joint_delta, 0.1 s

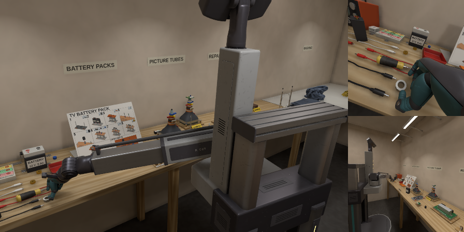R joints -71 80 269 -33 -49 88, 393 803 825, -4 39 -92, 99 10 0, 24, tips 17 18 107, 16 78 105, 6 37 87, -8 31 78, -18 32 70. Torso joints 630. Base. Camera -748 727 1603, 84 -41 -35, -43 -90 2

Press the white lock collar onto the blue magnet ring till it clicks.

R497489510492508512499t500500500i500500500m500500500r500500500l500500501
